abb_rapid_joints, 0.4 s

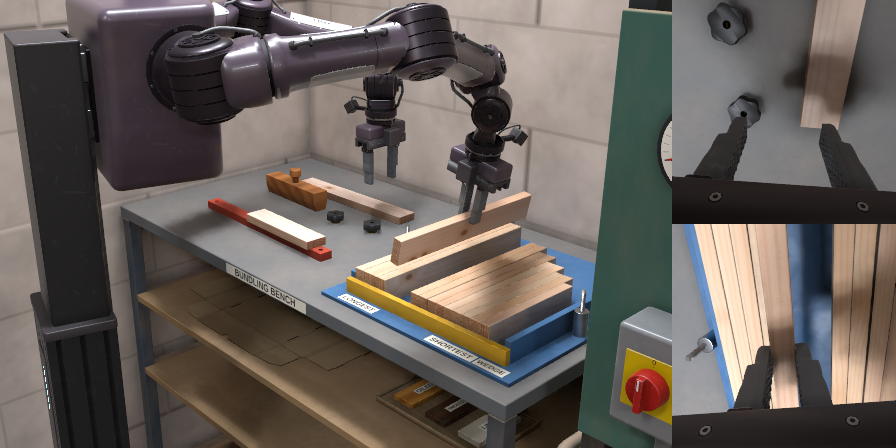R joints 99 16 -119 62 -64 28 -55, 602 -99 141, -5 18 -98, 25 -95 -19, 19. L joints 93 29 -111 58 -74 12 46, 610 259 115, 0 0 -100, 96 27 0, 59. Torso joints 815. Base. Camera -259 -1314 685, 41 84 -36, 90 -44 -1
T_ROB_R: MoveAbsJ [99.1,16.0,-118.6,62.2,-63.5,28.3,-54.7], vmax, fine, tool0;
T_ROB_R: g_MoveTo 18.6;
T_ROB_L: MoveAbsJ [92.6,29.1,-110.6,58.5,-74.3,11.8,46.2], vmax, fine, tool0;
T_ROB_L: g_MoveTo 59.3;
Set_torso [815.2];
Set_base [0.0,0.0,0.0];

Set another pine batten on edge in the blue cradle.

T_ROB_R: MoveAbsJ [91.8,15.6,-119.6,57.0,-57.7,28.8,-57.3], vmax, fine, tool0;
T_ROB_R: g_MoveTo 12.7;
T_ROB_L: MoveAbsJ [92.6,31.3,-116.9,49.0,-71.3,18.1,35.8], vmax, fine, tool0;
Set_torso [813.2];
Set_base [-0.1,0.0,0.0];
